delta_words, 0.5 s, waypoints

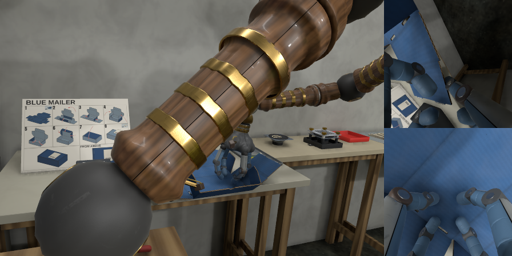R 165 430 1000, -17 98 -6, -38 0 93, 50, tips 0 -35 179, 34 0 179, 0 35 179, -35 0 179. L -92 439 819, -18 80 57, 54 57 -62, 15, tips 0 1 180, 34 0 132, 0 -34 132, -34 0 132. Base. Camera 457, 1 24 97, 100 -5 0

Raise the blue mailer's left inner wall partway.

R right 1 down 9 near 1 tipnear 1 tipleft 1t500499500i500500500m500500500r479500506 L right 25 up 66 away 21 tipnear 1 cw 16 tipright 11 close 1t500500498i500500500m500500500r500500500 B500500500
